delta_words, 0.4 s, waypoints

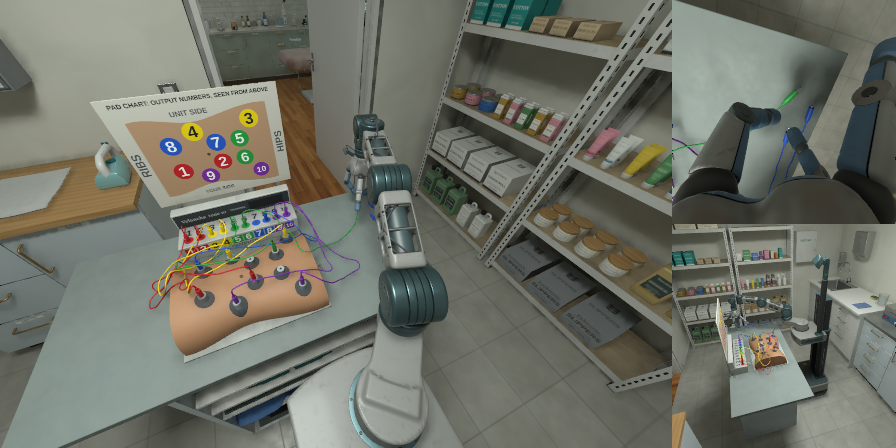R 95 597 776, 0 100 -1, 99 0 -14, 19, tips 0 -19 157, 124 0 138, 0 19 158, -125 0 138. Base. Camera 1567, 0 71 70, 100 0 0

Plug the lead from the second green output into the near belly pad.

R right 1 down 74 away 20 tipaway 1 ccw 1 close 1t500500500i499500500m500500500r500500500 B500500500
